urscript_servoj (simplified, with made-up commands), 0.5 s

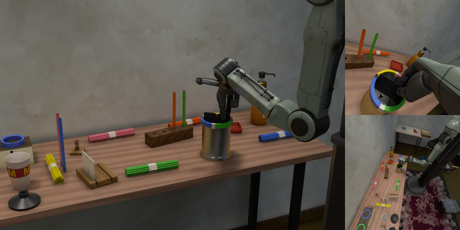R joints -5 -4 117 -35 -88 56, 522 -72 176, 8 -5 -100, 55 -83 9, 0, tips 20 46 148, 31 63 151, 8 63 149, -14 46 72. Torso joints 784. Camera -665 1116 814, 73 -58 -36, -62 -79 0
servoj([-0.0902, -0.0647, 2.0344, -0.6100, -1.5398, 0.9734])
rq_move(255)
set_thumb([0.020, 0.046, 0.148])
set_index([0.031, 0.063, 0.151])
set_middle([0.008, 0.063, 0.149])
set_ring([-0.014, 0.046, 0.072])
set_torso([0.784])

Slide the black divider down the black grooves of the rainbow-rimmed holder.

servoj([-0.0900, -0.0655, 2.0329, -0.6093, -1.5388, 0.9736])
rq_move(235)
set_thumb([0.020, 0.039, 0.147])
set_index([0.031, 0.068, 0.152])
set_middle([0.009, 0.069, 0.149])
set_ring([-0.014, 0.045, 0.070])
